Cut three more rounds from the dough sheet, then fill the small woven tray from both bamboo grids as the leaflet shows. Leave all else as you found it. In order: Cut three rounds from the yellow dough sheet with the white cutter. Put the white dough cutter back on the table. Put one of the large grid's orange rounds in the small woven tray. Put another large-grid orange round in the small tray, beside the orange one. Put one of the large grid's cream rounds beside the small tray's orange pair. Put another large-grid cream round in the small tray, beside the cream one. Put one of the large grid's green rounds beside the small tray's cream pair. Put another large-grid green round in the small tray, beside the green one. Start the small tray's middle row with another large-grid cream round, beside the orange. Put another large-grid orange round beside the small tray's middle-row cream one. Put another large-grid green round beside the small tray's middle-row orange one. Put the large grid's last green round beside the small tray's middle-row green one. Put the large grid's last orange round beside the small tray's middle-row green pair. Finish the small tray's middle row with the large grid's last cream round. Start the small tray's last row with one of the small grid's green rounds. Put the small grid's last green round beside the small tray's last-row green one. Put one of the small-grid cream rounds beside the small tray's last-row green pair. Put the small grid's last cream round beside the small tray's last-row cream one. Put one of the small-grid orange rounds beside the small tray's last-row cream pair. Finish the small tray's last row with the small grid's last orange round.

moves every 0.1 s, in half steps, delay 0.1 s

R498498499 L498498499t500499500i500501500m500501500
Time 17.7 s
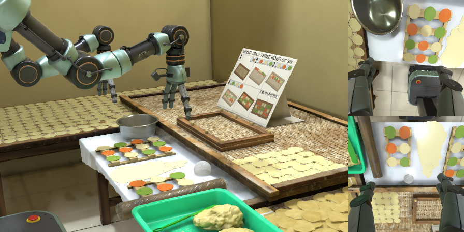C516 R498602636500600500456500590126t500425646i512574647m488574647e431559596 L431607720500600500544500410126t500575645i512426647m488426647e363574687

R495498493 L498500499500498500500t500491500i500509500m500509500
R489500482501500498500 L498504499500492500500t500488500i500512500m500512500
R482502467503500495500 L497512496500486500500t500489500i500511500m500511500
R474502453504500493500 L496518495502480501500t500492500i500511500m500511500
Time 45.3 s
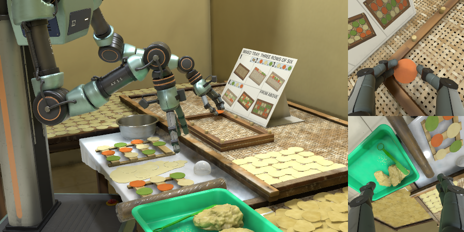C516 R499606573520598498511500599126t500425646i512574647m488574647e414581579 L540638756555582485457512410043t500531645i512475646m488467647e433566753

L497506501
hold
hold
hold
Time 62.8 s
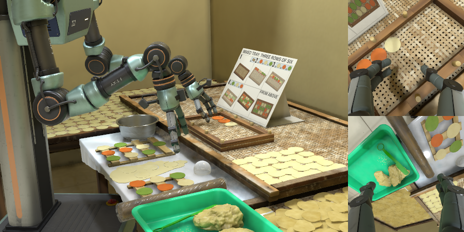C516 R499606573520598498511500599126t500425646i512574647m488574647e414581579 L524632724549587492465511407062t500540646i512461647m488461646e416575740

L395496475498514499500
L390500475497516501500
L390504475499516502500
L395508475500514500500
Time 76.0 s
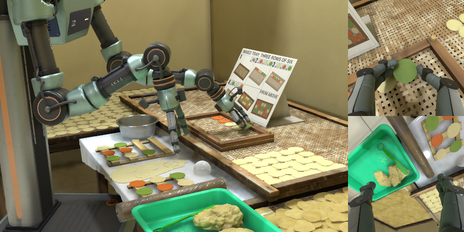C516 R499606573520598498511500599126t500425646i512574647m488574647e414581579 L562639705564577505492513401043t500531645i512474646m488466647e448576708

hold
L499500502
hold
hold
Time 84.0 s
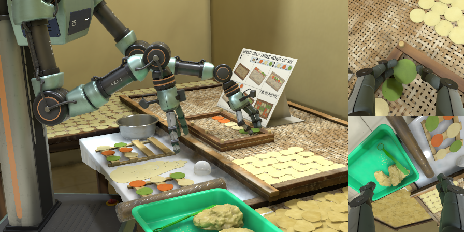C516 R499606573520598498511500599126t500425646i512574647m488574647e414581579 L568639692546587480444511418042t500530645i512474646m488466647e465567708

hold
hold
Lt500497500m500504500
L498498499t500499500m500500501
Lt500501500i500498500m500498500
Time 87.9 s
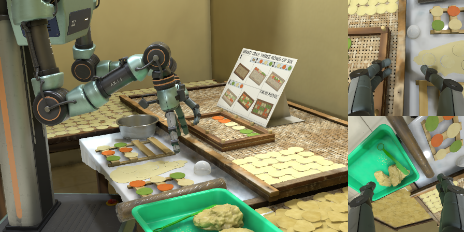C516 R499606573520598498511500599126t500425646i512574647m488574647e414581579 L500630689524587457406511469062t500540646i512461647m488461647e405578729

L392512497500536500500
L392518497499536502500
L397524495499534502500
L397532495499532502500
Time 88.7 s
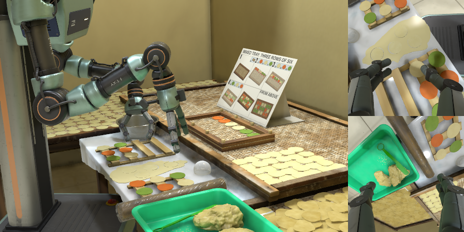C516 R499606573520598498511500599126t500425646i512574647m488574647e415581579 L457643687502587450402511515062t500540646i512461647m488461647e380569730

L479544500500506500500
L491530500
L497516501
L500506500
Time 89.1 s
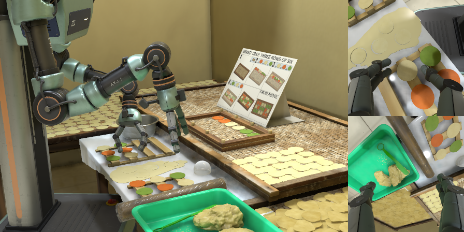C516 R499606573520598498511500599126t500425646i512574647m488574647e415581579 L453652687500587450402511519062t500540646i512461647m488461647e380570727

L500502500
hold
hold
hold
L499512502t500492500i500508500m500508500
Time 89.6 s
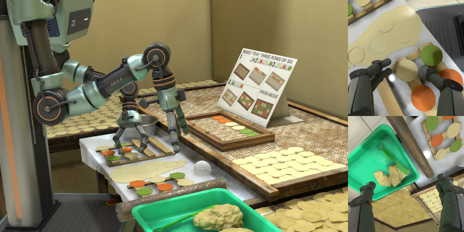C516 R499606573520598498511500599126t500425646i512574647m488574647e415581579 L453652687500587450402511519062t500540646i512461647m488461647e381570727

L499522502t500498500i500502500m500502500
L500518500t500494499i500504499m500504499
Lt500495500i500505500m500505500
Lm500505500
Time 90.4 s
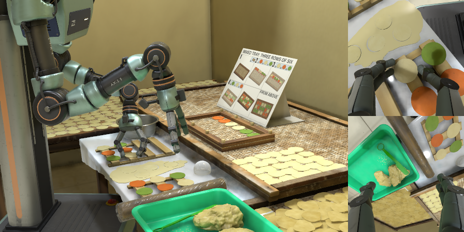C516 R499606573520598498511500599126t500425646i512574647m488574647e415581579 L453656687500587450402511519047t500533646i512470646m488467647e382571726

L500470500m500506499
L505450503500496500500t500493499i500503500m500508499
L510436510500490500500i500503500m500509499
L524428523500484500500i500503499
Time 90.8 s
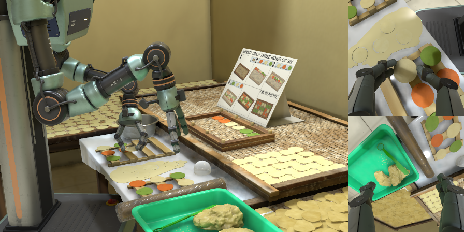C516 R499606573520598498511500599126t500425646i512574647m488574647e415581579 L454646688502587450402511515043t500531645i512473646m488466647e379568731

L541428537500480500500m500510498
L557440550497476501500
L566454558498472499500
L575464563500470500500
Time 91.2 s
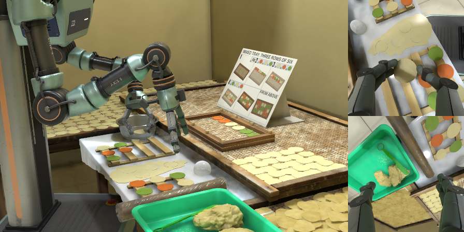C516 R499606573520598498511500599126t500425646i512574647m488574647e415581579 L465633698510587451401511498042t500531646i512475645m488467647e387561751

L577472564500468500500
L577480566500466500500
L577486568501464498500
L576490565501464498500
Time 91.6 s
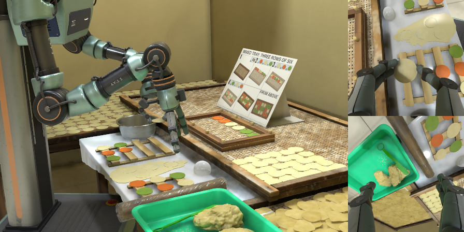C516 R499606573520598498511500599126t500425646i512574647m488574647e415581579 L482629712522587455404510473042t500531646i512475645m488467647e399554765

L577492566499464497500
L577496566501466498500
L577498566501466498500
L577502566501466498500
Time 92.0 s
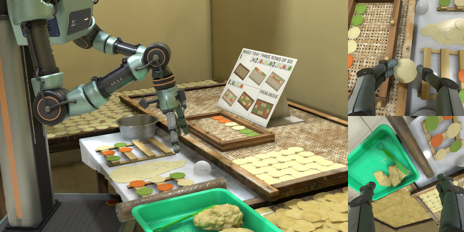C516 R499606573520598498511500599126t500425646i512574647m488574647e415581579 L500628727533587462414510450042t500531646i512475645m488467647e408552768

L577506566500468500500
L576510565500470500500
L574512564501474498500
L566518558503478499500
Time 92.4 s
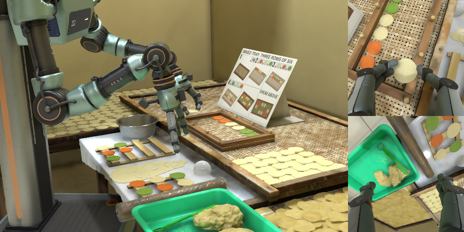C516 R499606573520598498511500599126t500425646i512574647m488574647e414581579 L517631741540586470427510432042t500531646i512475645m488467647e417557765

L560526552503482499500
L542532535501488498500
L528534523501492498500
L512526511
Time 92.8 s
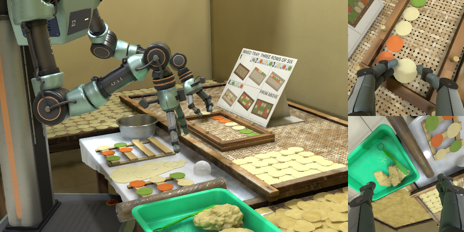C516 R499606573520598498511500599126t500425646i512574647m488574647e414581579 L527638750543586474434510425042t500531646i512475645m488467647e426563758

L503518504
hold
L498502499
hold
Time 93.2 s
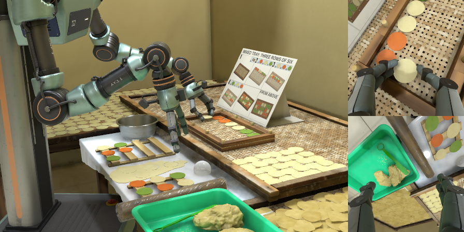C516 R499606573520598498511500599126t500425646i512574647m488574647e414581579 L528640751543586475435511425042t500531646i512475645m488467647e427564756

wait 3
Lt500495499m500507499
Lt500498500m500502500
Lt500501500i500499500m500499500
Lt500502500i500498500m500498500
Lt500504500i500496500m500497500
Lt500505500i500495500m500496500
Lt500508500i500489501m500494500
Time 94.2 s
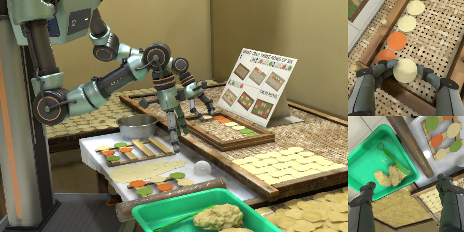C516 R499606573520598498511500599126t500425646i512574647m488574647e414581579 L528640751543586475435511425048t500534646i512473646m488464647e427564756

Lt500506500i500490501m500497500
Li500492501
hold
L498494499i500498500
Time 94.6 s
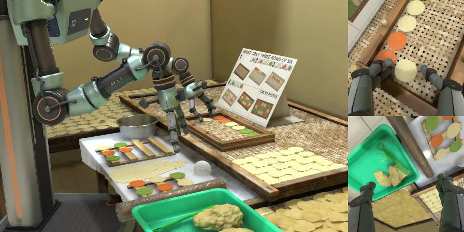C516 R499606573520598498511500599126t500425646i512574647m488574647e414581579 L528640751543586475435511425061t500540646i512463647m488460647e427564756

L495486497
L488476493i500499500
L470472481500504500500
L449472469500512500500
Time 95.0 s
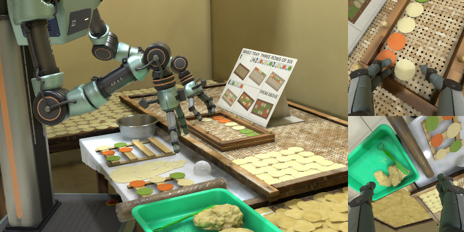C516 R499606573520598498511500599126t500425646i512574647m488574647e414581579 L526637750543586475435511425062t500540646i512461647m488460647e423562760

L428474457500520500500
L415478450500524500500
L408484446500530500500
L408488446500534500500
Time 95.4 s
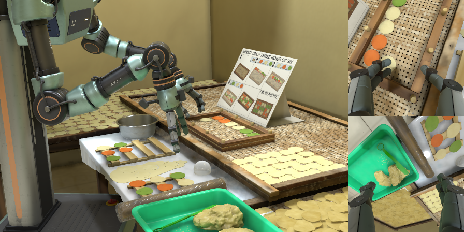C516 R499606573520598498511500599126t500425646i512574647m488574647e414581579 L510633740539587469424511436062t500540646i512461647m488460647e411554768

L408492446499536502500
L410494447497536501500
L412498448498538499500
L414500449500538500500
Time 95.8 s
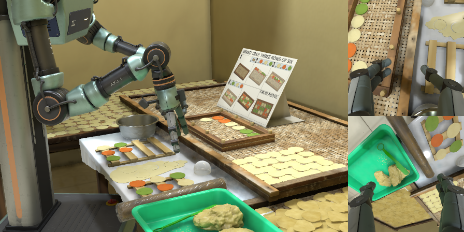C516 R499606573520598498511500599126t500425646i512574647m488574647e415581579 L490631728530587460410511458062t500540646i512461647m488460647e403545773

L415502450499538502500
L415504450499536502500
L412510448499536502500
L409514445500538500500
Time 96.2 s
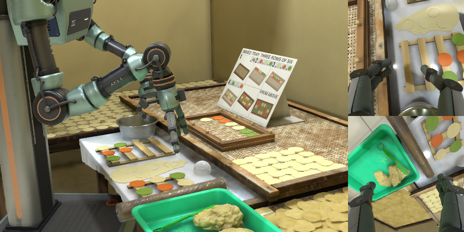C516 R499606573520598498511500599126t500425646i512574647m488574647e415581579 L472633717517587453402511484062t500540646i512461647m488460647e396544771

L411522446500536500500
L415530450500532500500
L428542457499526502500
L443552466499520502500
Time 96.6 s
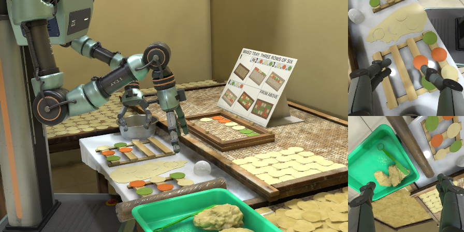C516 R499606573520598498511500599126t500425646i512574647m488574647e415581579 L453639706505587450401511509062t500540646i512461647m488460647e382552758

L465554480500514500500
L483552490500510500500
L493538496
L498524499
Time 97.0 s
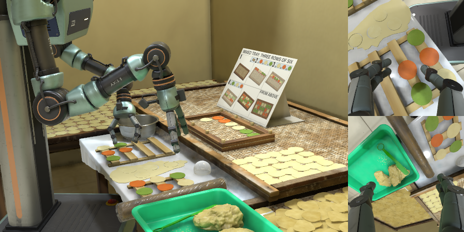C516 R499606573520598498511500599126t500425646i512574647m488574647e415581579 L446650702500586450402511518062t500540646i512461647m488460647e379560747

hold
L500504500
L500500500
hold
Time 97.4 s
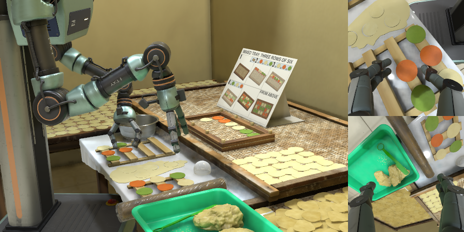C516 R499606573520598498511500599126t500425646i512574647m488574647e415581579 L446652702500586450402511519062t500540646i512461647m488460647e379561746

hold
hold
L500512500t500492500i500508500m500508500
L500522500t500498500i500502500m500502500
L500516500t500494499i500504499m500504499
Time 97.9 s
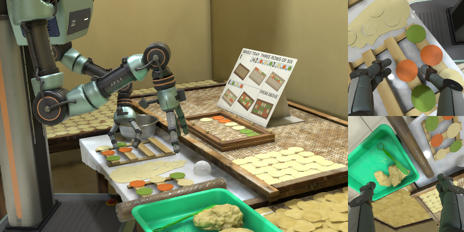C516 R499606573520598498511500599126t500425646i512574647m488574647e415581579 L446654702500586450402511518056t500537646i512464647m488463647e380562744

L499506502t500495500i500505500m500506500
Lt500495500m500505500
Lt500495500i500505500m500505500
Lt500498500i500501500m500501500
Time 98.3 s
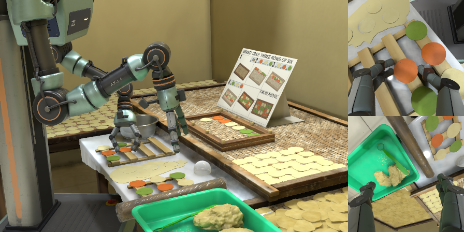C516 R499606573520598498511500599126t500425646i512574647m488574647e415581579 L446656702500586450402511518047t500533646i512469647m488467647e380562744

L498496499t500495499i500502500m500504499
L498484499t500494498i500502499m500506498
L500470500
L505450503500494500500t500493499i500503499m500508499
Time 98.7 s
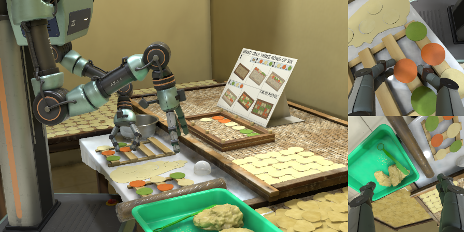C516 R499606573520598498511500599126t500425646i512574647m488574647e415581579 L446654702500587450402511518045t500531645i512471646m488467647e380561746

L515434506500486500500t500494499
L533426514500480500500i500502500
L555426521500474500500m500509499
L573438529500468500500
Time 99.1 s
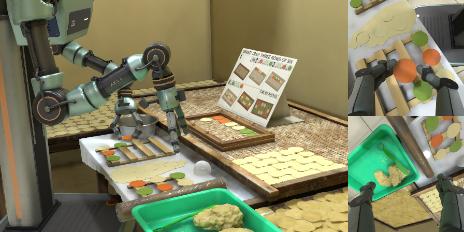C516 R499606573520598498511500599126t500425646i512574647m488574647e415581579 L452640705506587451401511507043t500530645i512474645m488466647e383551760

L583454533498464499500
L587466533498462499500
L583476533500462500500
L581484532500462500500
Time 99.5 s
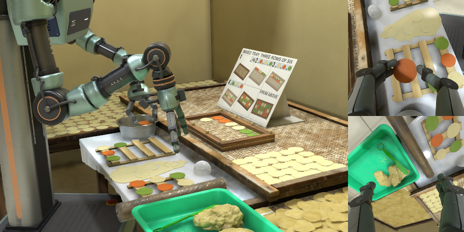C516 R499606573520598498511500599126t500425646i512574647m488574647e415581579 L470631712518587453402510481043t500530645i512474646m488467647e395546770

L580488533501462498500
L581490532501462498500
L581492532501462498500
L581494532501462498500
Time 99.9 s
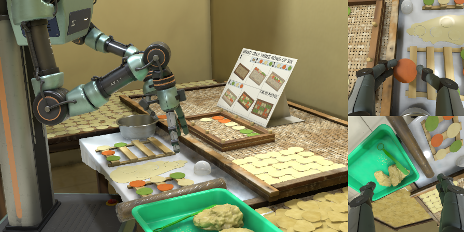C516 R499606573520598498511500599126t500425646i512574647m488574647e415581579 L488628719531587460412510454043t500530645i512474646m488467647e402550769

L578498532500462500500
L584502533500462500500
L588504535501462498500
L594508537501462498500
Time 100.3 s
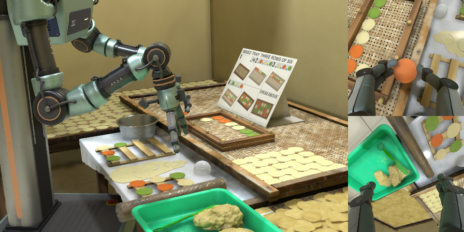C516 R499606573520598498511500599126t500425646i512574647m488574647e415581579 L506629727540587470428510432043t500530645i512474646m488467647e409559762

L594512537501466498500
L587518533503470499500
L577524530503476499500
L558532523501482498500
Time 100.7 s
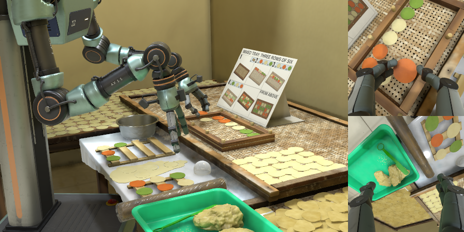C516 R499606573520598498511500599126t500425646i512574647m488574647e415581579 L526632735546587481446510416043t500530645i512474646m488467647e423568751

L537536516501488498500
L517530507
L505520503
L498508499
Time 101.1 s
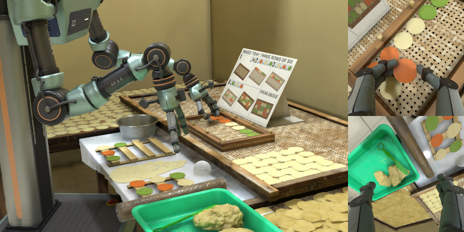C516 R499606573520598498511500599126t500425646i512574647m488574647e414581579 L533639738548586484452511413043t500530645i512474646m488467647e428571746

L498502499
hold
hold
hold
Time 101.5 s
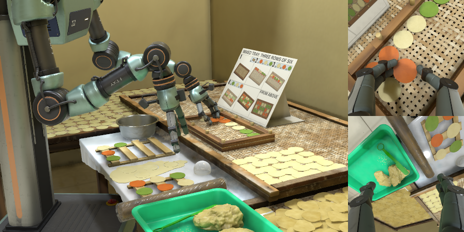C516 R499606573520598498511500599126t500425646i512574647m488574647e414581579 L533640738548586485452511413043t500530645i512474646m488467647e428571745

Lt500497499m500505499
L497496501t500499500m500501500
Lt500502500i500498500m500498500
Lt500503500i500497500m500497500
Lt500504500i500495500m500496500
Lt500508500i500490501m500493500
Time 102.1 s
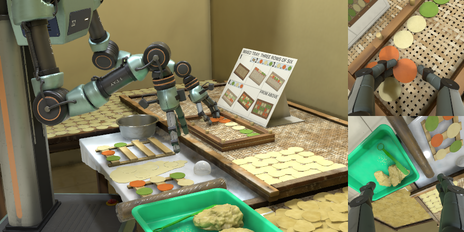C516 R499606573520598498511500599126t500425646i512574647m488574647e414581579 L533640738548586485452511413048t500533645i512472646m488464647e428571746

Li500490501m500496500
Lm500499500
Li500496500
Li500498500
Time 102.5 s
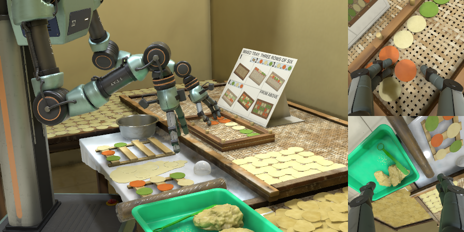C516 R499606573520598498511500599126t500425646i512574647m488574647e414581579 L533640738548586485452511413061t500540645i512462647m488460647e428571746

L498490499
L497478498i500499500
L483468497500504500500
L463462493500510500500
L438464488500516500500
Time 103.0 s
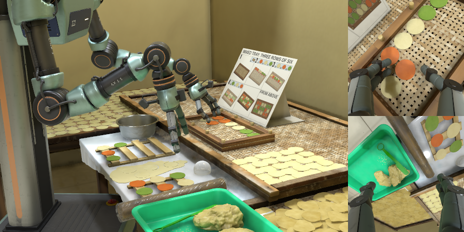C516 R499606573520598498511500599126t500425646i512574647m488574647e414581579 L531636737548586484451511414062t500540645i512461646m488461647e424569750

L414470482500524500500
L402478479500532500500
L400486478499536502500
L400490478499538502500
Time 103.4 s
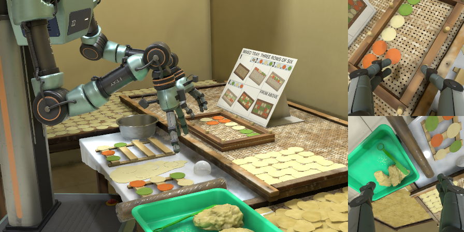C516 R499606573520598498511500599126t500425646i512574647m488574647e414581579 L512630733544587476435512425062t500540645i512461646m488461647e410558764

L405494481498536499500
L411496482498538499500
L413498483499538502500
L416502483499538502500
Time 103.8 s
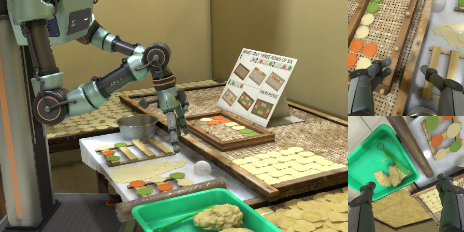C516 R499606573520598498511500599126t500425646i512574647m488574647e415581579 L492629729535587464417511446062t500540645i512461646m488461647e404542775

L416504483500538500500
L416504483500538500500
L416506483499536502500
L414510482499538502500
